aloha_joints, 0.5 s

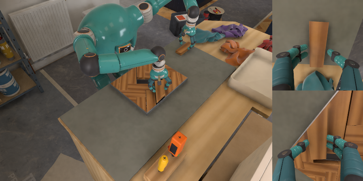R joints 127 59 -87 106 -78 75 28, 506 -75 66, 10 10 -99, -70 -70 -14, 44, tips 0 -31 145, 12 30 147, -12 30 146. L joints 110 114 -80 131 -75 82 -138, 363 369 53, 0 0 -100, -100 -1 0, 53, tips 0 35 146, 12 -34 147, -12 -34 147. Torso joints 379. Base. Camera 898 -661 841, -46 47 -76, 71 71 1
[1.926, 1.990, -1.403, 2.288, -1.314, 1.438, -2.401, 0.42, 0.000, 0.035, 0.146, 0.012, -0.034, 0.147, -0.012, -0.034, 0.147, 2.222, 1.035, -1.527, 1.846, -1.362, 1.317, 0.482, 0.35, 0.000, -0.031, 0.145, 0.012, 0.030, 0.147, -0.012, 0.030, 0.146, 0.379, 0.000, 0.000, 0.000]

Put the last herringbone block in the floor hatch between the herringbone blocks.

[1.903, 1.986, -1.416, 2.294, -1.336, 1.408, -2.397, 0.42, 0.000, 0.036, 0.146, 0.012, -0.034, 0.147, -0.012, -0.034, 0.147, 2.210, 1.035, -1.532, 1.846, -1.371, 1.314, 0.478, 0.23, 0.000, -0.017, 0.142, 0.012, 0.020, 0.144, -0.012, 0.019, 0.144, 0.379, 0.000, 0.000, 0.000]
